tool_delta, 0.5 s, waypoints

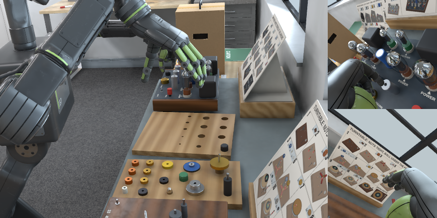R -3 282 751, 0 100 0, 97 0 -23, 96, tips 15 -12 123, 21 106 124, 4 106 125, -13 107 122, -28 104 102. L -21 553 1600, 1 100 0, -65 0 -76, 32, tips 15 -14 124, 15 -79 126, 6 -43 74, -10 -40 66, -21 -39 60. Base. Camera 735, -3 42 91, 100 7 0

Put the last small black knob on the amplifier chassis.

R500500500 L607555483500500495499t500500500i500500500m500500500r500500500l500500500 B500500500
